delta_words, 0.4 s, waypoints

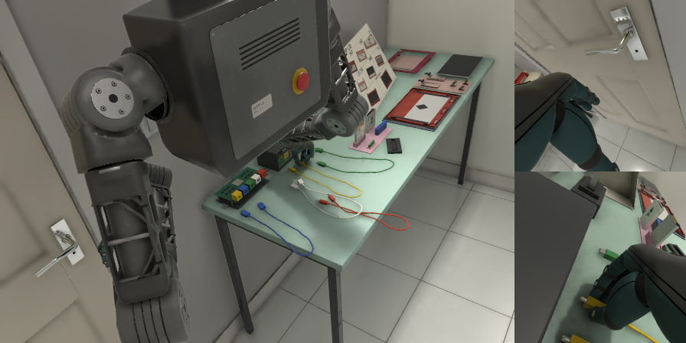R 39 933 1347, -6 100 7, 73 0 69, 8, tips 15 36 124, 24 59 125, 6 59 125, -10 40 65. L -414 712 735, 1 100 0, 97 -1 23, 96, tips 15 12 123, 21 -106 124, 4 -106 125, -13 -107 122. Base. Camera 949, -8 58 81, 99 14 0

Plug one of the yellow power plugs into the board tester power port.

R left 13 up 32 near 2 tipaway 1 ccw 5 close 8t501512496i499493498m499494498r500500496 L right 0 B500500500
